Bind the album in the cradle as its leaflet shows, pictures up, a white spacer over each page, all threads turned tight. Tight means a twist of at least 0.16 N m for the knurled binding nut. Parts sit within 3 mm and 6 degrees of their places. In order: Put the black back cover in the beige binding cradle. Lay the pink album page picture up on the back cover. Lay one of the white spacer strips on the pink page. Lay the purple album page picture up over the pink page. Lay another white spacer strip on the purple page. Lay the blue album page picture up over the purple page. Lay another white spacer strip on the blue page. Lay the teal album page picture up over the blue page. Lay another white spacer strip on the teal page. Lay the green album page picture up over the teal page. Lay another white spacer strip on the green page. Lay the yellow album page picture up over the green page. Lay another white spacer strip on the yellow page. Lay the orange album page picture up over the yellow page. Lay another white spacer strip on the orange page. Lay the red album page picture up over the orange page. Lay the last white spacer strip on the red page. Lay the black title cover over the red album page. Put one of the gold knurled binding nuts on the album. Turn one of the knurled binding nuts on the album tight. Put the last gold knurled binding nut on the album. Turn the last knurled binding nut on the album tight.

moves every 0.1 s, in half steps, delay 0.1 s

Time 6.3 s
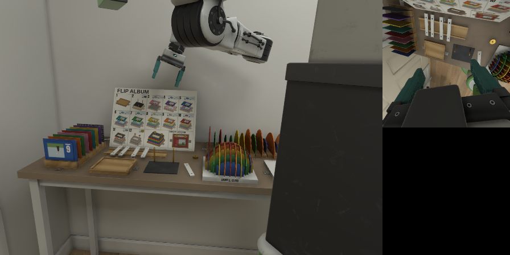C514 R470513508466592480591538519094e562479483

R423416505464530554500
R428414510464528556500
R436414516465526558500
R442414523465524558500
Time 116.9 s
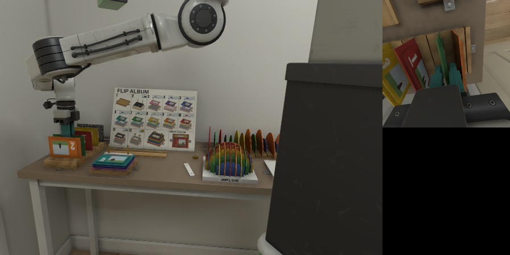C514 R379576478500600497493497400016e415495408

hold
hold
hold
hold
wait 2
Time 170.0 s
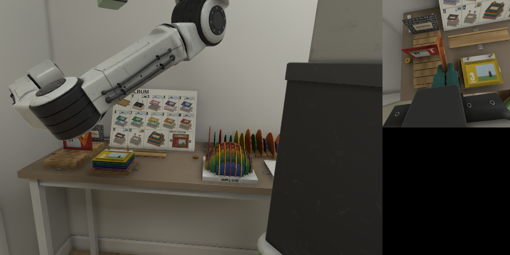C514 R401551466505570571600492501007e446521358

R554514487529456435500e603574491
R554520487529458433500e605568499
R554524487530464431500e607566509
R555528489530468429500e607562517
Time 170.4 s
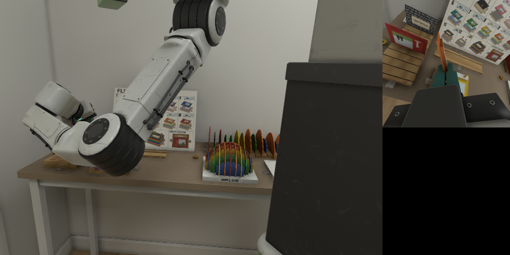C514 R412554463506550587581446525007e468537356

R552534487529474425500e602552522
R550542488529478425500e593542526
R543546489524484432500
R531548492521488443500
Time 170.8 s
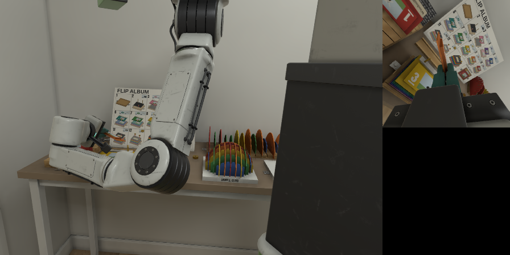C514 R423561461507526596536409522007e489548361

R519544495512494458500
R512536497507496471500
R504522499502498485500
hold
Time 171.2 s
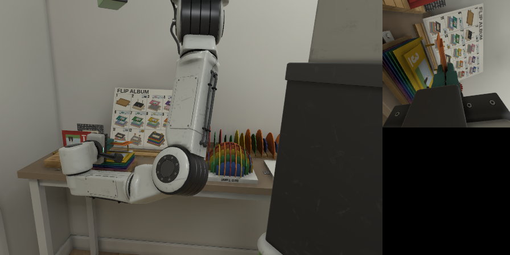C514 R428570460507513599503401513007e497552365

R500500500
hold
hold
R500500500
R500504500
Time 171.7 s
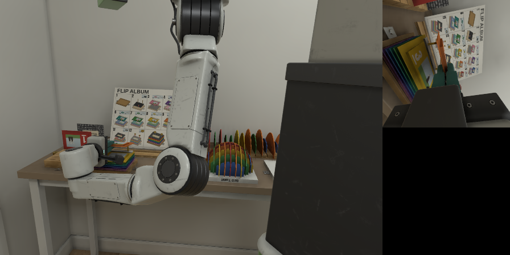C514 R428571460507512599501401512007e497552365

R500508500
R502510500
R502510500
R500512500
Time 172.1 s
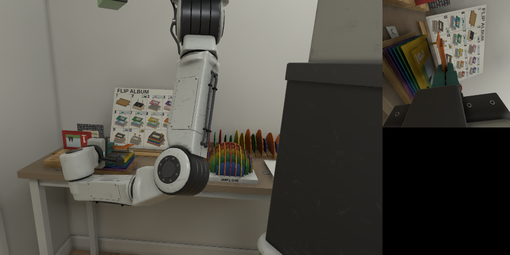C514 R428573460506512599501401512007e497552366

R500512502
R500512500
R500512500
R500512500
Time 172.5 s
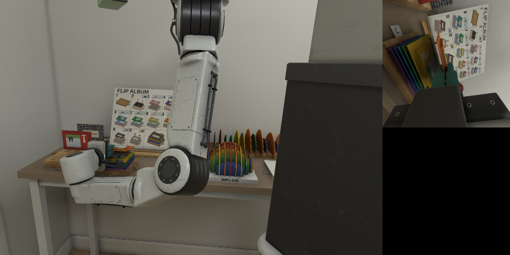C514 R428575460506512599501401512007e497553367

R500510500
R500510500
R500512500
R500512502
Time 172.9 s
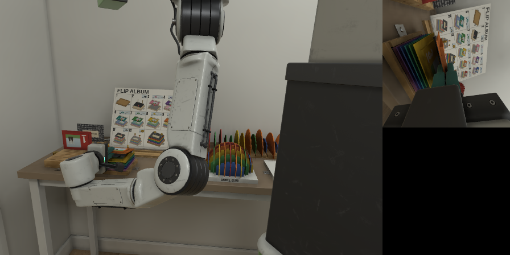C514 R428578460507512599501401512007e497553367

hold
R500502500
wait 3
R502500500500500500510
R502500500500500500505
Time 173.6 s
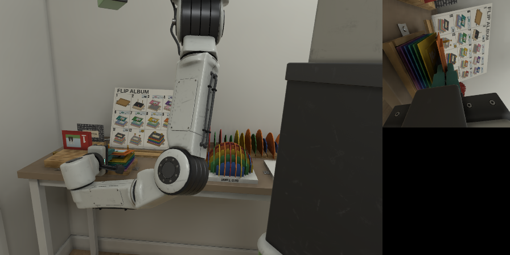C514 R428579460507512599501401512007e497553368

hold
hold
hold
R499500494
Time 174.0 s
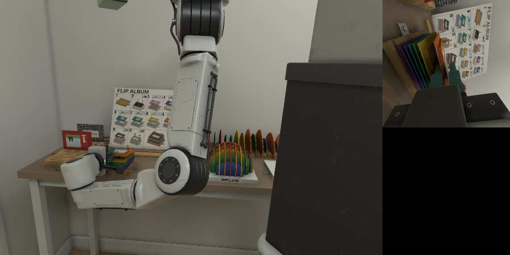C514 R428579460506512599501401512017e498553368

R499500486
R498498474
R498498466
R497500462
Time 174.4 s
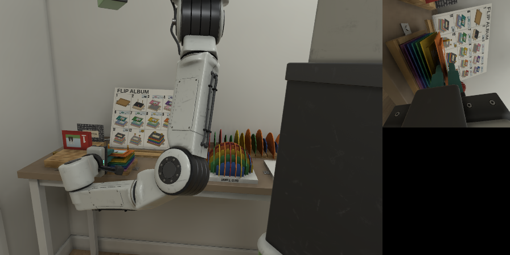C514 R428579458506512599501401512012e498553367

R497500464
R498498476
R500498490
R500500498
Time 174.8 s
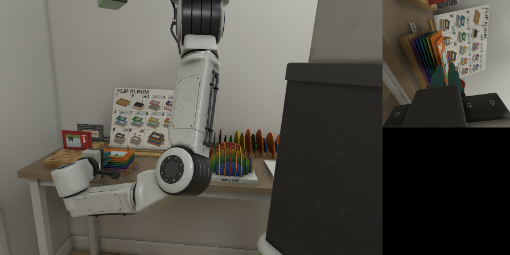C514 R427579450506512599501401512012e499551364

hold
hold
R500488500500502510514
R498478500501504522500
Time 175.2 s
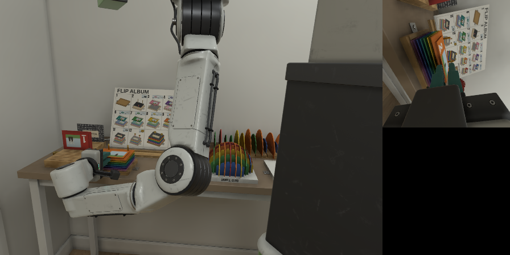C514 R427579450507512599502401512012e499551364

R496474509495506536500
R495476522487508548500
R492478535478512561500
R490484544471518567500
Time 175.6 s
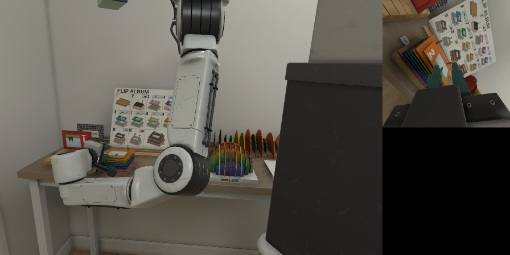C514 R426574453507520598531406517026e498551363

R489490548465522568500e441478479
R491494548465526566500e431472478
R492496543464530564500
R493498539464534562500
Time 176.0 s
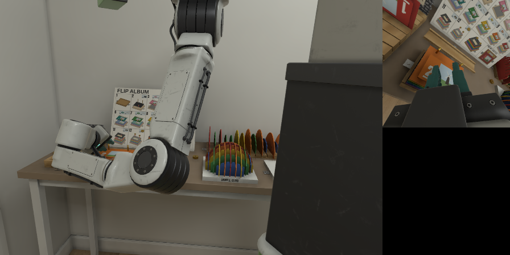C514 R424572461507544590569433527026e487547360

R494498534463538559500
R493500531464542554500
R494500526463546550500
R495500522461550549500
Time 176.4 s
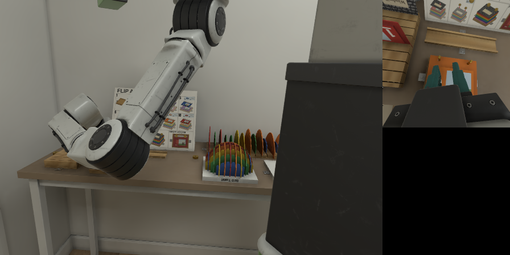C514 R423572470506571570597480512026e466538359

R496500517462554545500
R498500515460556539500
R497498513459558535500
R497498511460560530500
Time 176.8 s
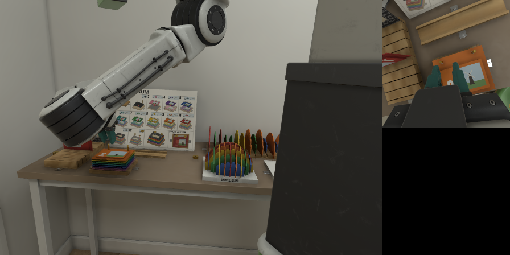C514 R422572473504589545596509474026e443524365

R495496514461562524500
R496496517460562520500e419422596
R496494524462556513500
R495492528467548510500
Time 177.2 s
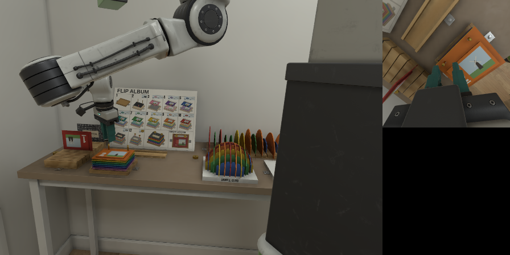C514 R421572476502598520577511437026e424508382

R493492531477536506500
R495496528484524502500
R496498517492512500500
hold
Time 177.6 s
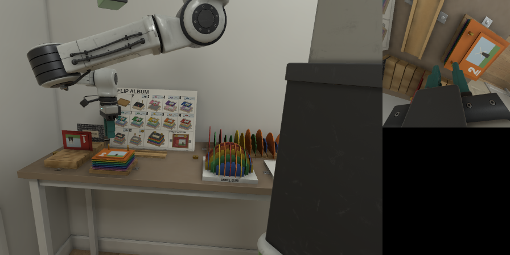C514 R420571483500600500555500416026e417500400

hold
hold
B502500500
B508501501
B516501501
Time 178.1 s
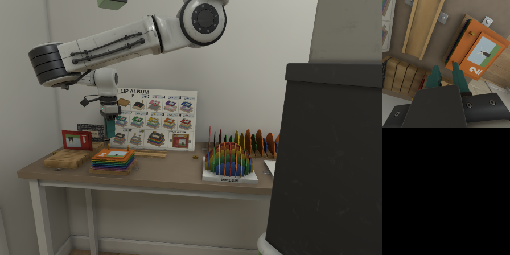C514 R419570483500600500554500416026e416500402

B522501501
B528502502
B532502502
B533502502
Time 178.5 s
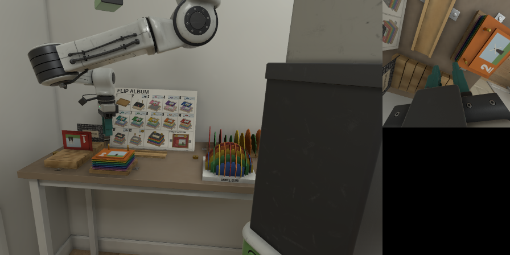C514 R414570490500600500555500416026e411500409

B532502502
R500498500 B529502502
B524502502
B517501501
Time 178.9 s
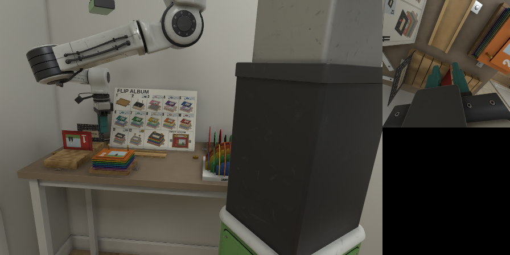C514 R405571501500600500555500417026e403500419

B509501500
hold
hold
hold
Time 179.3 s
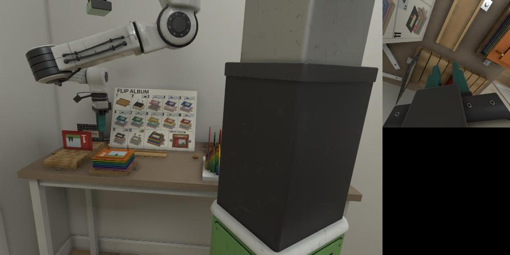C514 R402570505500600500555500417026e400500423

R500500500
hold
hold
R493496514
R486490528
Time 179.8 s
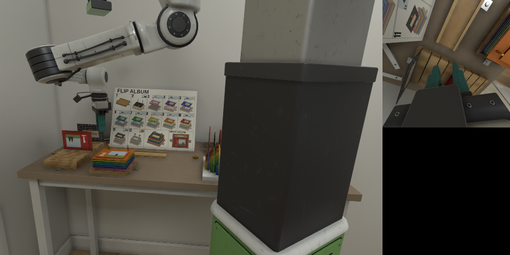C514 R402570505500600500555500417026e400500423

R477474542
R469460552
R458464574
R452484593e500482595
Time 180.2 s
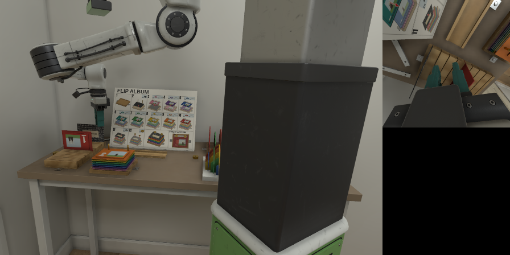C514 R398566513500600500555500417026e399497431

R454516603e510494611
R458542600
R464566591
R469580579
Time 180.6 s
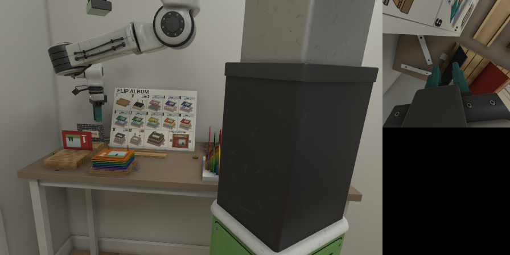C514 R388568533501600499555499417026e401496453

R478586556
R486580536
R492564518
R497546507
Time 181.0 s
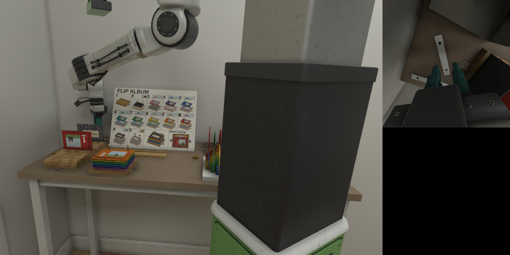C514 R383582545501600499555499417026e409503471

R498524500
hold
hold
R500500500
